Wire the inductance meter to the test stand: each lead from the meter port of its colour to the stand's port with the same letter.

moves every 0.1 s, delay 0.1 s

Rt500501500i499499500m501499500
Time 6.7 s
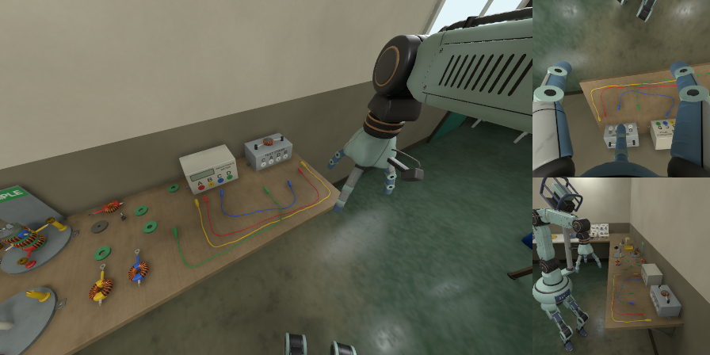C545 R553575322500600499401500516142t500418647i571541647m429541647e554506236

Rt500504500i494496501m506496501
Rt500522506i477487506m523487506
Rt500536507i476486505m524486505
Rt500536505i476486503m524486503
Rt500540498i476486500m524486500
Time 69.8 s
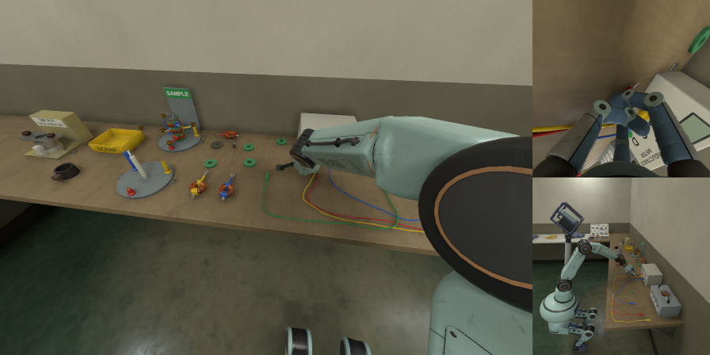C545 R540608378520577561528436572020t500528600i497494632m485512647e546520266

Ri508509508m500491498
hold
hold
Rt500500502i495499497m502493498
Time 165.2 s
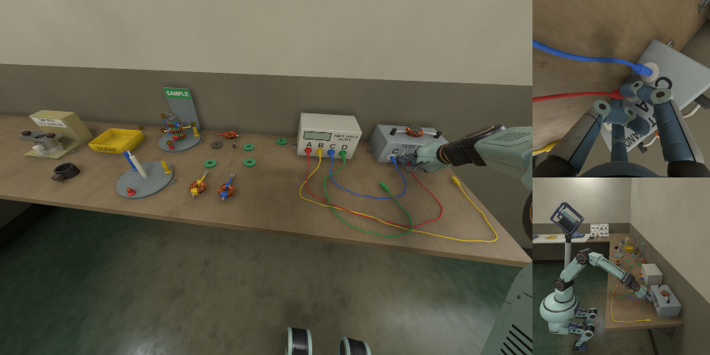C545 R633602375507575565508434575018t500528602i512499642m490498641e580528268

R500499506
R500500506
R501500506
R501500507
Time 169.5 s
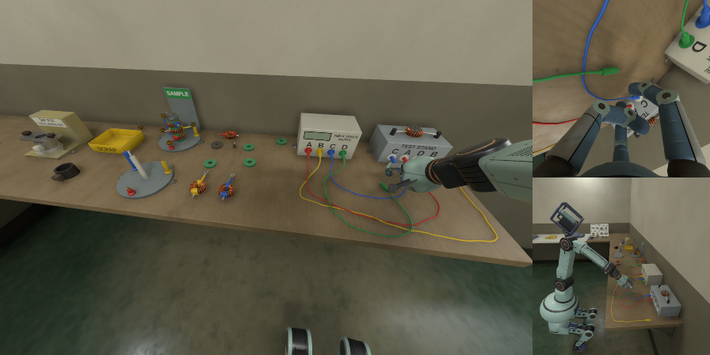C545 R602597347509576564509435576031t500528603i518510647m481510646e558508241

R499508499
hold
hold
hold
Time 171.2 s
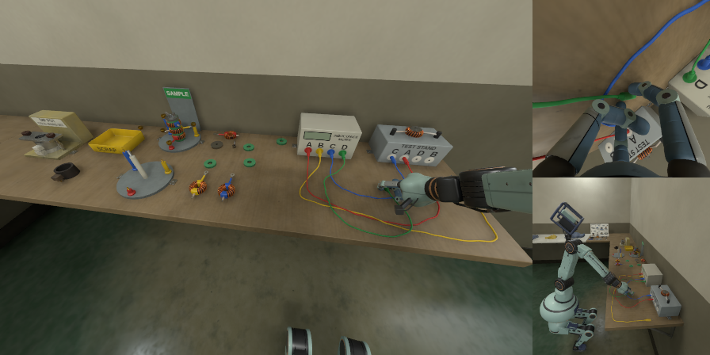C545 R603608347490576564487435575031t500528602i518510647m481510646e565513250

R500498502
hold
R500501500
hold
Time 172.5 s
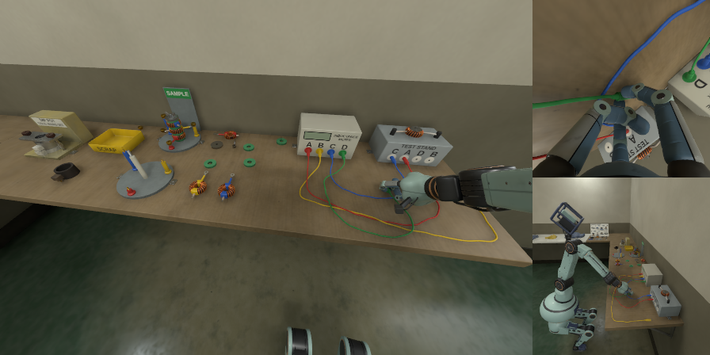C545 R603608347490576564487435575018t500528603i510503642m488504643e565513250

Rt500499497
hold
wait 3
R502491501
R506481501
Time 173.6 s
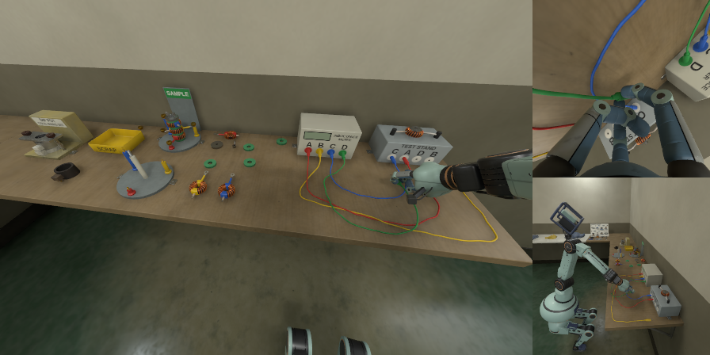C545 R614596349494577564493436576018t500527600i510502642m488503643e566513249

R545492514500513500500
R545497517501513499500
R539502519501511499500
R533506519500509500500
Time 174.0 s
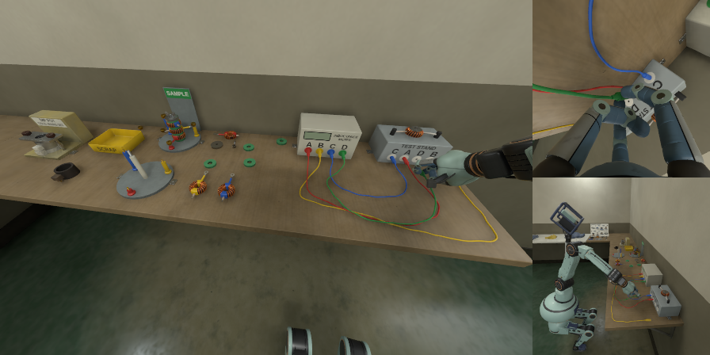C545 R631594355505577564506436576018t500527600i510502642m488503643e574518256

R526508519500506500500
R518509519
R510509516501501499500
R505508512
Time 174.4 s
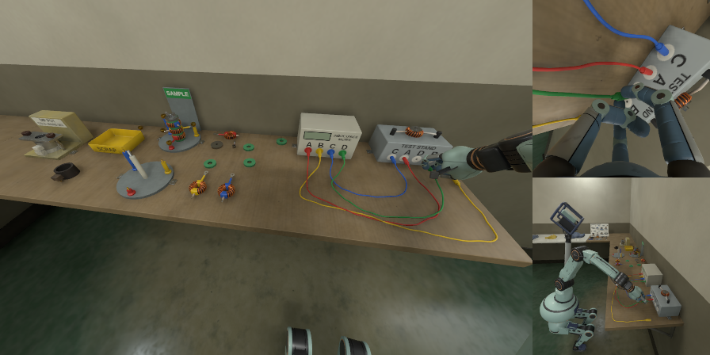C545 R641597363509577563511436576018t500527600i510502642m488503643e580524263

R501504507
hold
hold
hold
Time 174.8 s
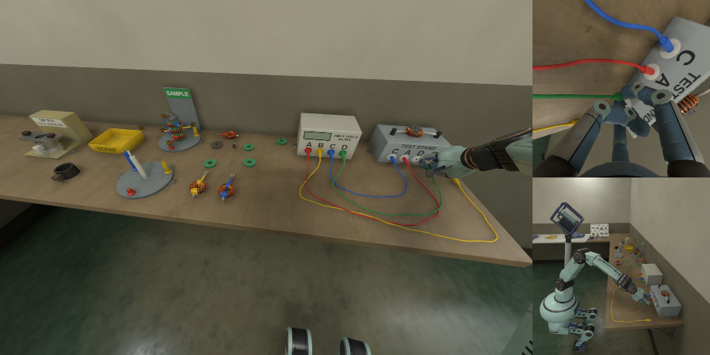C545 R642599366510576564511436576018t500527600i510502642m488503643e581525264

R501502502t500501501
R501506504501499500500t500501502
R501507505502498500500t500501502
R501506506t500500502
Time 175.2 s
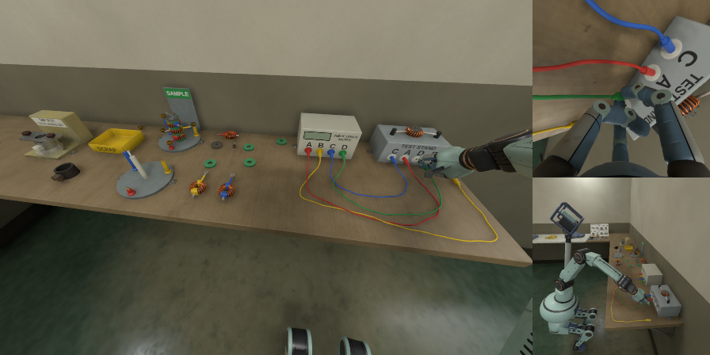C545 R642601367509576565510434575018t500528601i510502642m488503643e582527265

R501504506501499499500
R500503505
R500501505
R501500506
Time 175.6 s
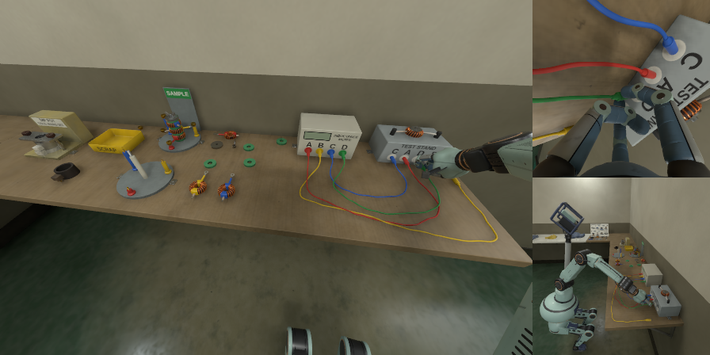C545 R643602370509575566509434574018t500528603i510502642m488503643e583528267

R501500507
R501500507
R501499507
R501499505
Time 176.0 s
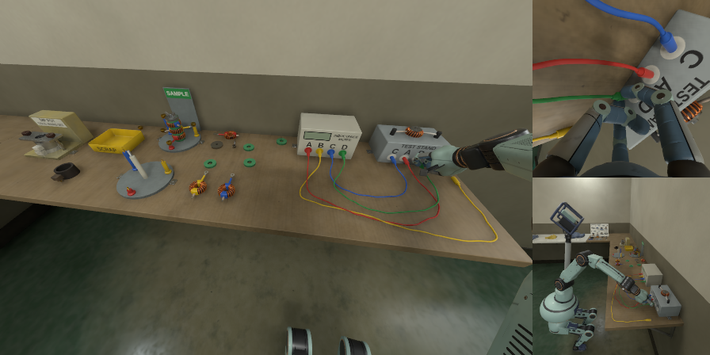C545 R643602373509575566509434574018t500528602i510502642m488503643e584530269

R500500503
hold
hold
R500500502
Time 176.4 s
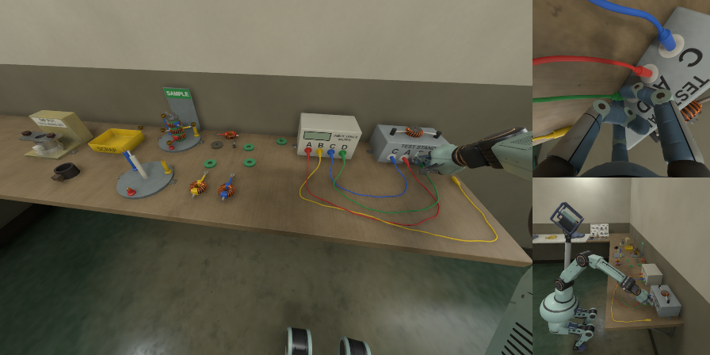C545 R643602373509575566509434574018t500528603i510501642m488502642e584530269

R500500503
hold
R500501502
hold
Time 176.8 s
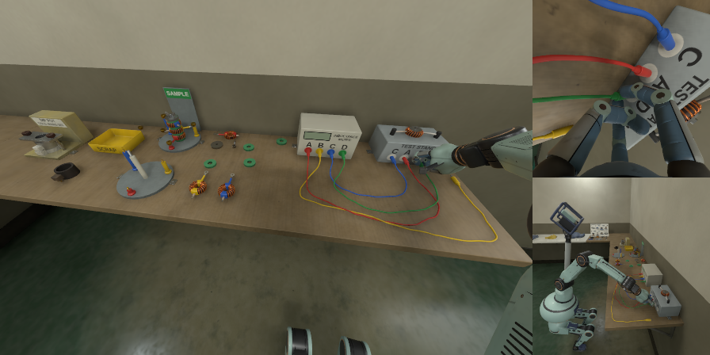C545 R643602373509575566509434574018t500528602i510501641m488501642e584531269

hold
Ri481494487m519495488
Rm520495487
Ri481495487
hold
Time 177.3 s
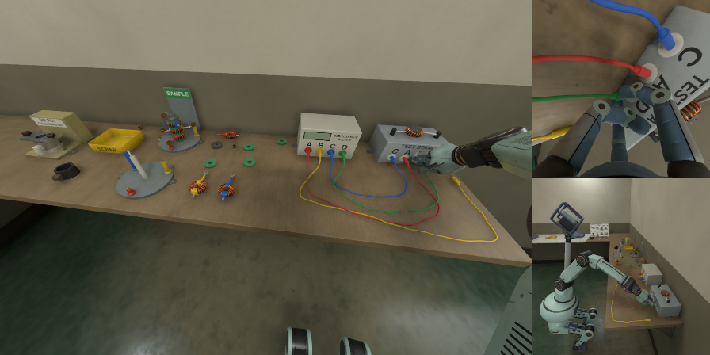C545 R644602374509575566509434574018t500528602i510498641m488499641e584531269

Ri481498489
Rt500500499
Rt500500498
hold
hold
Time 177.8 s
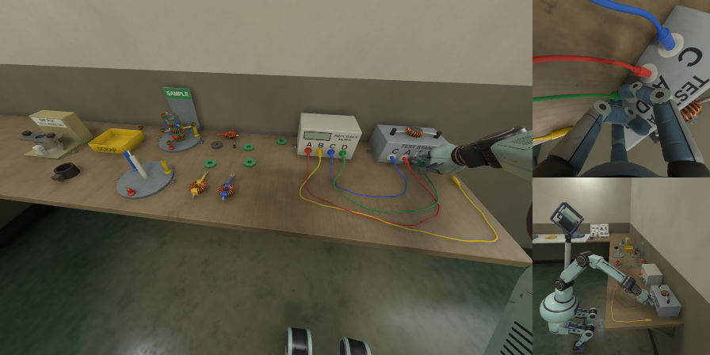C545 R643602374509575566509434574018t500528601i510498640m488499641e584531269

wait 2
R500500502
R500500504
R501500505
R501501506
R500500507
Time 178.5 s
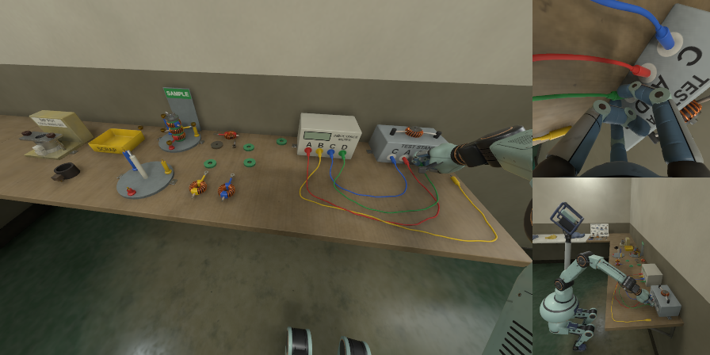C545 R644602375509575566509434574018t500528601i510496640m488497640e585532270

R500499506
R500500502
R500501499
R499501497
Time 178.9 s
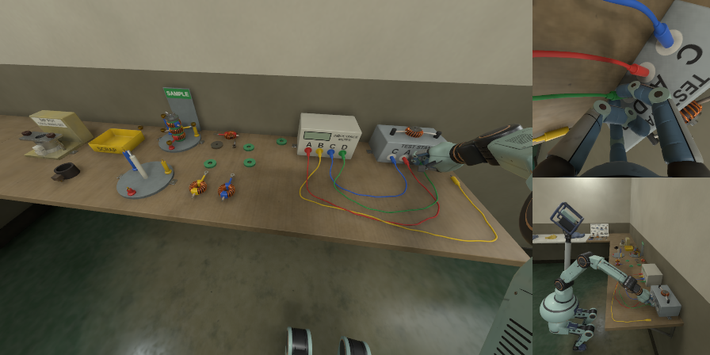C545 R644602376509575566509434574019t500528601i510495640m488496640e585532270

hold
hold
hold
hold
Rt500500502i491500496m512500494
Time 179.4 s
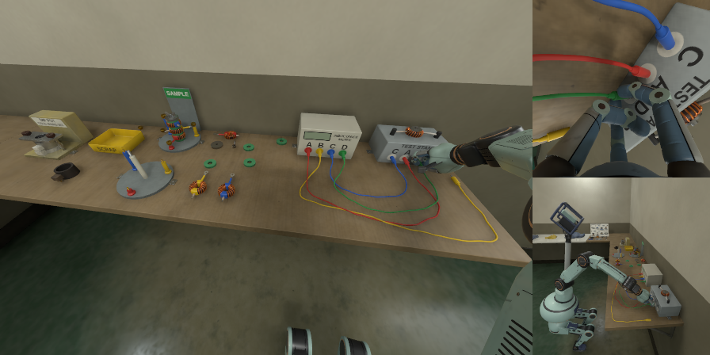C545 R644602375509575566509434574018t500528601i510497640m488497641e585532270

Rt500500501i510506500m491505499
Rt500500499i509505499
Rt500500499i509505499m491505499
Ri511509503m490508503
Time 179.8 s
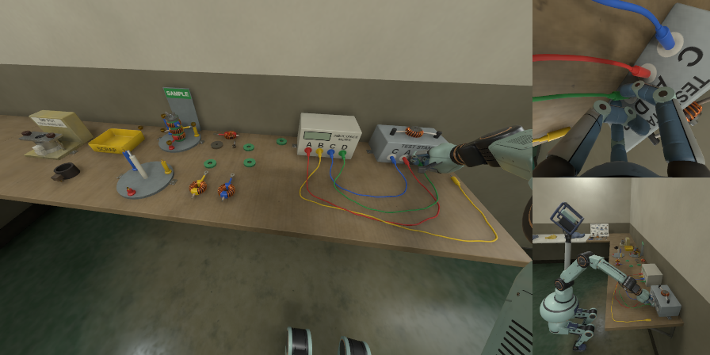C545 R644602375509575566509434574026t500528601i517501640m482501640e585531270

Rt500500501i504508506m497507505
Ri499505504m503505504
Rt500500502i496503504m505503504
Rt500500501m504502503
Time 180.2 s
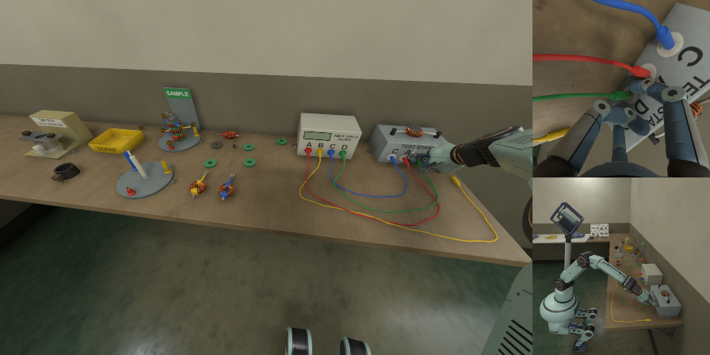C545 R644602375509575566509434574034t500528601i521509644m479509644e585531270

Ri498501502
hold
Rm501500500
R500500499499500501500
R500500495495500501500
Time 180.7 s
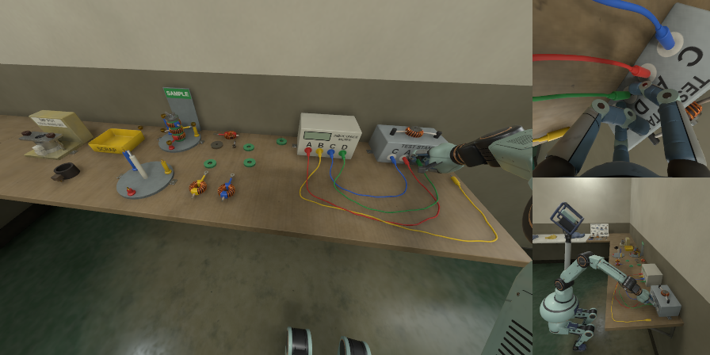C545 R644602375509575566509434575031t500528602i519510647m481510647e585532270

R499501491491501502500
R498501489489502502500
R499501489489502502500
R500501493493501501500
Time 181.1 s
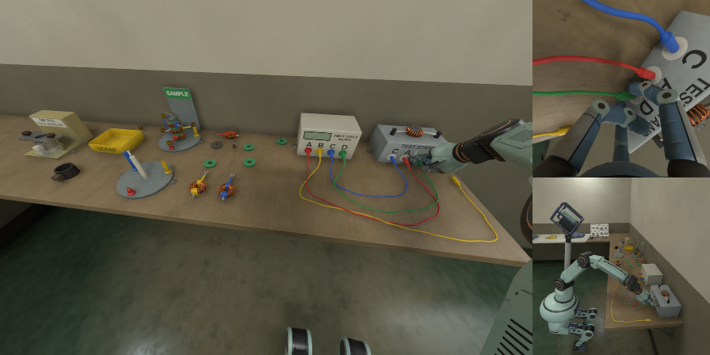C545 R643602370508583555512445582031t500528602i519510647m481510647e585532271

hold
hold
hold
Ri495498501m505498501
Ri490495495m510495495
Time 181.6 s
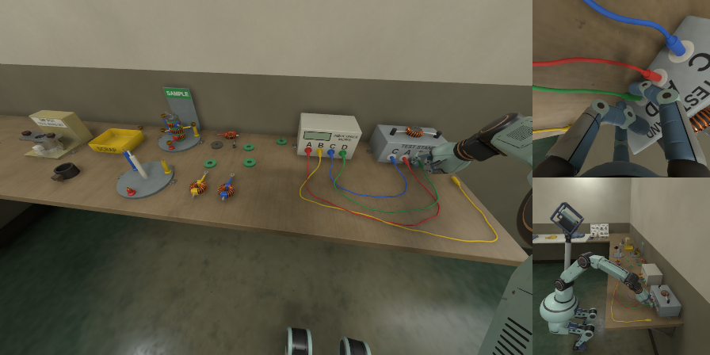C545 R643603369508585551513448585031t500528602i519510647m482510647e585533271

Ri490494495m510494495
Ri490494495m510494495
Ri490495494m510495494
Ri490496494m510496494
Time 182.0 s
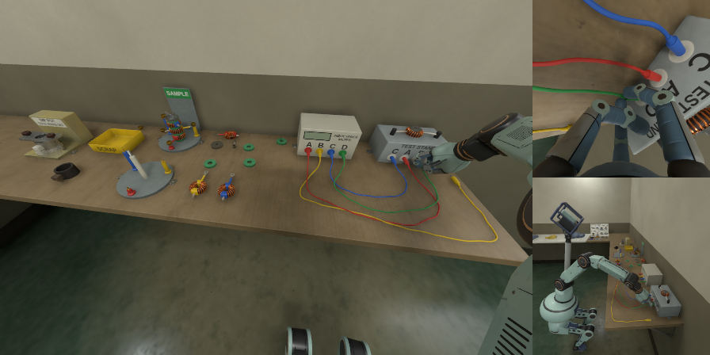C545 R643603369508585551513448585018t500528602i510505644m490505644e585533271

hold
Rt500500498i492499496m508498496
Rt500499498m507499496
hold
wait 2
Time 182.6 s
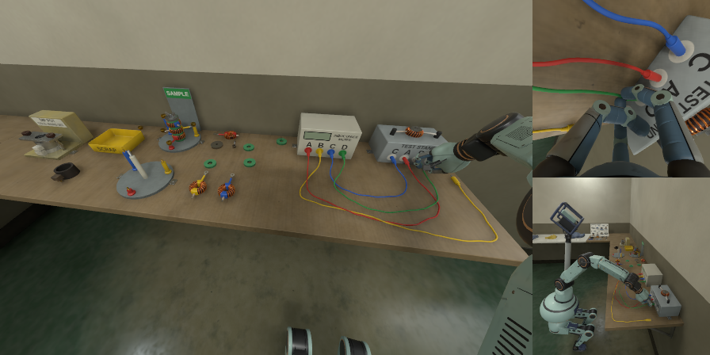C545 R643603369508585551513448585015t500527600i509503642m491503642e585533271

R500500504
R501499509
R502499513
R502499515500500500500t500501501
R502499516t500501500i494506499m506505499
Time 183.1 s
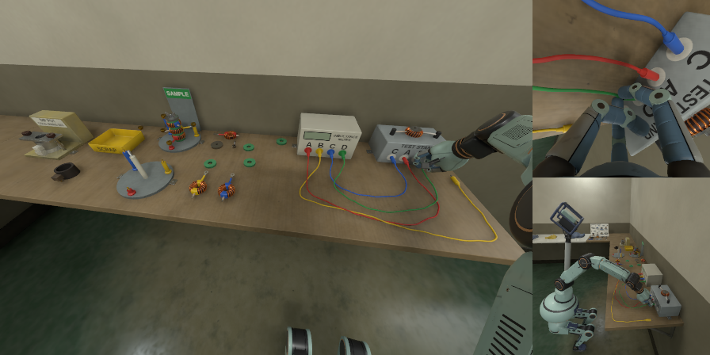C545 R644602372507586551513449585015t500527601i509496640m491496639e587536274

R502499517t500500498i498507502m503507502
R502500517i495506500m505506500
R502500519t500499498
R501501516
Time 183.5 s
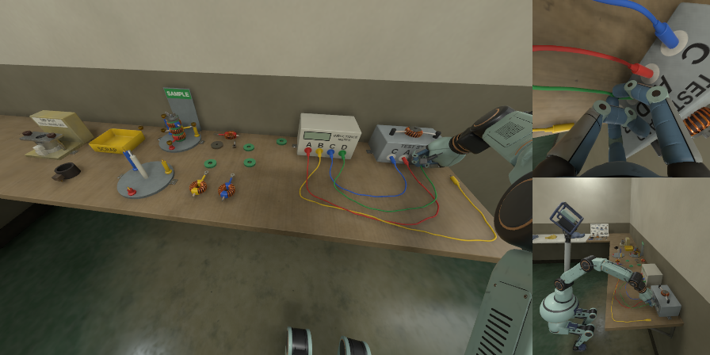C545 R645602377507586550513450585023t500527599i509487636m491487635e589540277

hold
R500502504
R499503497
R498503492
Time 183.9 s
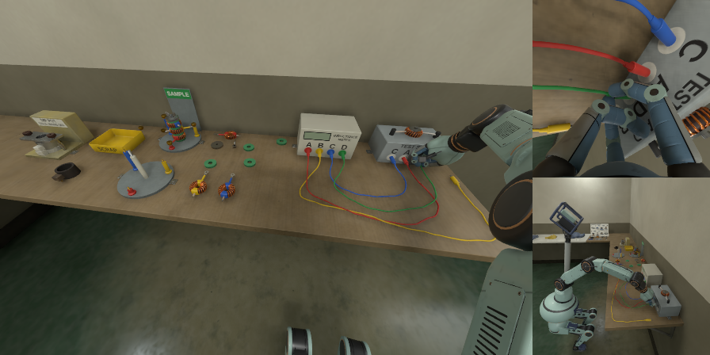C545 R644602376507586550513449585022t500527598i509488636m491488635e588538276

R498503490t500501502
R499502493i494505499m507505499
Rt500500499i493501497m508501497
Ri493500497m508501497
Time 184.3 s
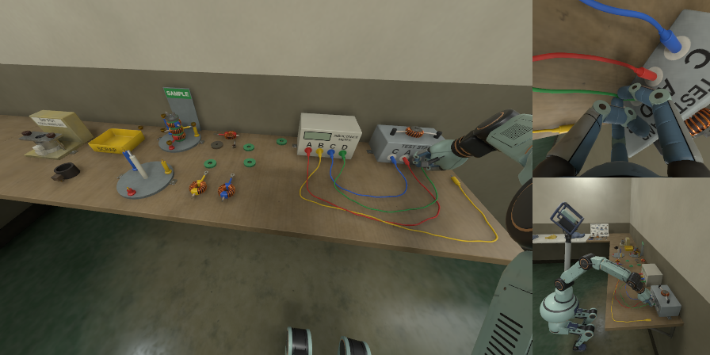C545 R644602372507586551513448585014t500527599i508499640m491499640e586535273

Ri493502497m507502497
Rm507503498
hold
Rt500500501i505502500m495502500
hold
Rt500501502i505501499m494501499
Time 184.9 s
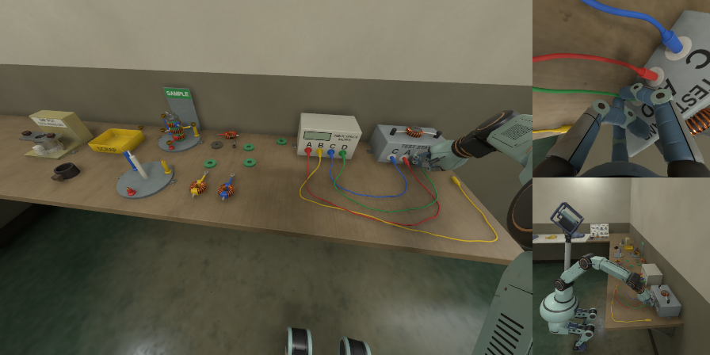C545 R644602372507586551513448585017t500527598i511501640m489501640e586535273

Rt500501502i506503500m494503500
Ri508508504m492508504
Rt500499499i504507504m497507504
Ri500505503m501504503
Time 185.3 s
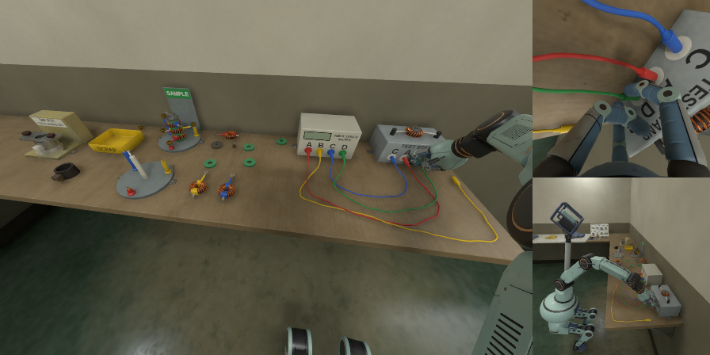C545 R644602372507586551513448585029t500528600i518507643m481507643e586535273

Rt500499498i499502502m502502502
Ri499501502m501501502
Ri500501502
Rt500500501i501501502m499501502
Rt500501501
Rt500501502
R500495499
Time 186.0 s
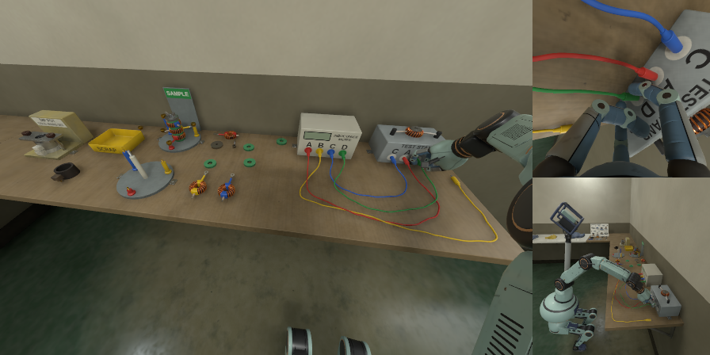C545 R644602372507586551513448585030t500528599i518510647m482510646e586535273

R501486496t500501502
R505478489t500500502
R512474481502500500500t500500502
R522478476504501499500
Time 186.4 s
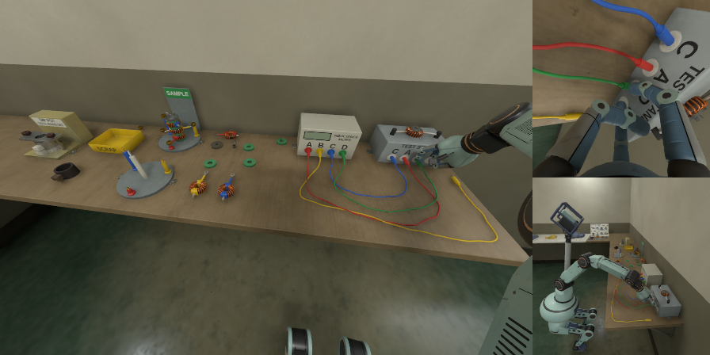C545 R646594367507585552513447584031t500528602i518510647m482510646e586531269

R533488474506502499500
R538498476507502499500
R538505478507502499500
R532511483505501499500
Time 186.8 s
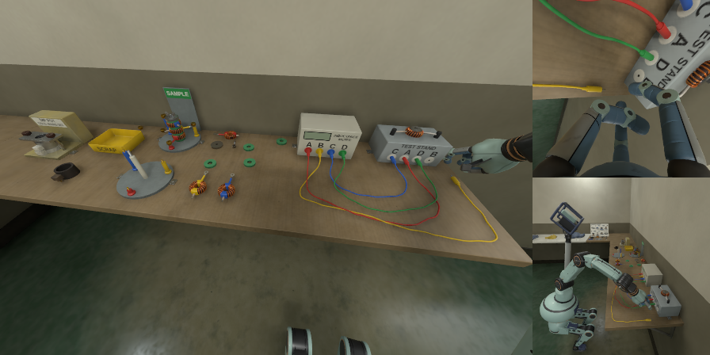C545 R661592357510579560514439578031t500528602i518510647m482510646e590529263

R525515488504501499500
R516516493503501499500
R509514496
R504510499
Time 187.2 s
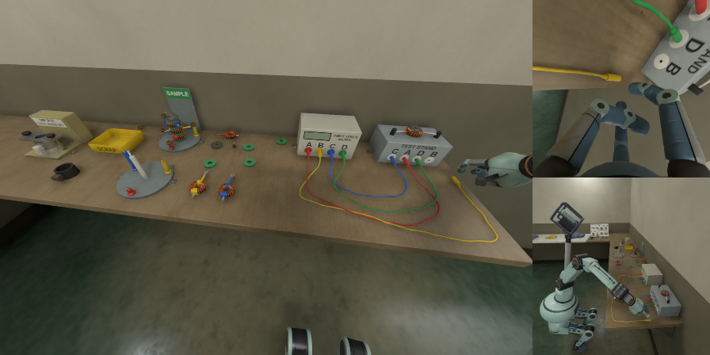C545 R669598354511576563514436575031t500528602i518510647m482510646e594531263

R501505500
hold
hold
R500500500
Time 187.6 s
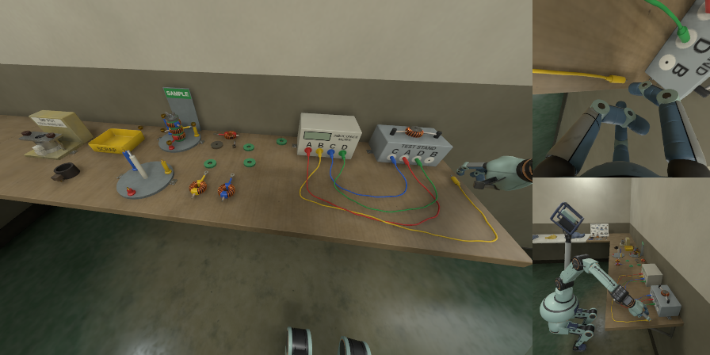C545 R669599354512577563514436575031t500528602i518510647m482510646e595532263

R499504500
R497511501
R497516502500501499500
R498517502
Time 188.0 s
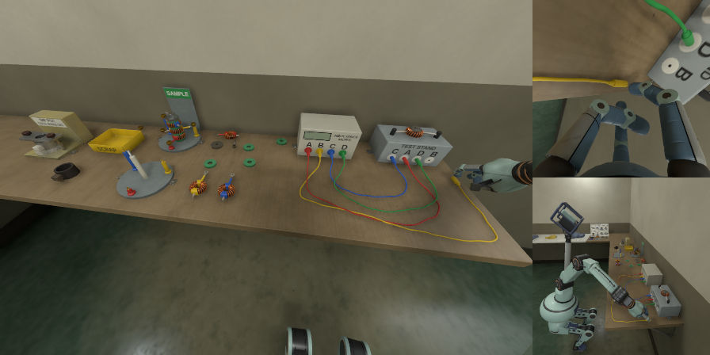C545 R668603354512576563514436575031t500528603i518510647m482510646e594532264

R499515501
R500511500
R500506499
R500503500
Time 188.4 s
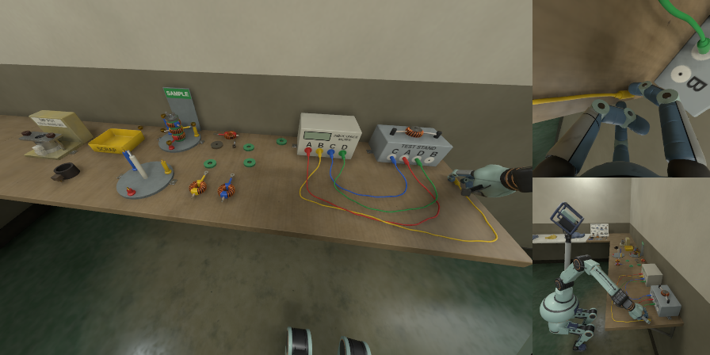C545 R668608354513576563514435575031t500528602i518510647m482510646e595533264

hold
hold
hold
Ri491495498m510495497
Ri487493493m513493493
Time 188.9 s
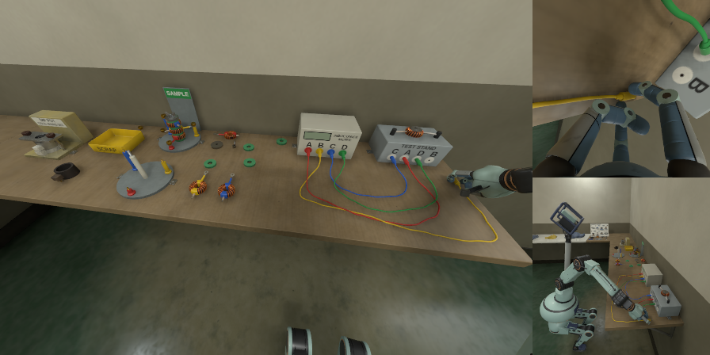C545 R668608354513576563514436575030t500528603i518510647m482510646e595533265

Ri487493493m513493493
Ri487493492m513493492
Ri487494492m514495492
Ri486496492m514496492
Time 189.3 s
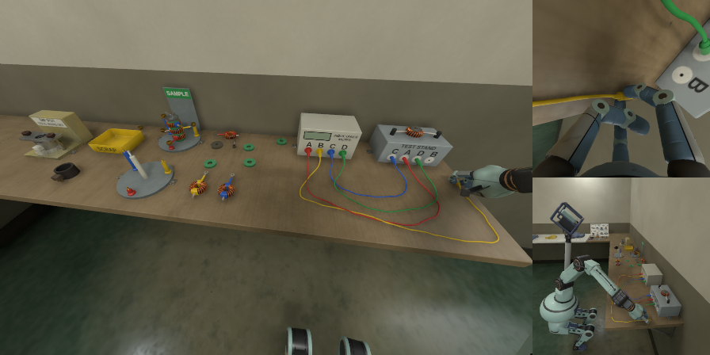C545 R668608354513576563514435575019t500528603i512505643m489504643e595533265

Rt500500498m513498492
Rt500500497
Rm513498493
hold
